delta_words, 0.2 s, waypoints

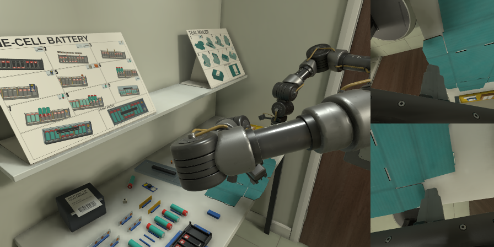R 422 562 1012, -9 99 6, 53 0 85, 0. L 251 528 708, 34 87 35, -47 -17 87, 0. Base. Camera 613, 0 39 92, 100 0 0

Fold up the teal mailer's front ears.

R right 0 open 1 L right 20 down 18 tipnear 2 cw 18 tipleft 9 B500500500
